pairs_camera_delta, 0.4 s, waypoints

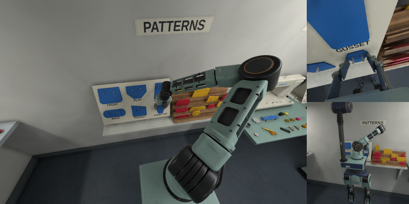R 59 41 821, -5 40 91, 99 -12 11, 65. Base. Head -10 48. Camera 772, 0 -67 -74

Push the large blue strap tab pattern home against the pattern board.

position x=+0 y=+0 z=-4 rotation rx=+0.5 ry=-0.7 rz=+0.0 grip=+4 | base forward=+0 left=+0 turn_left=+0.0
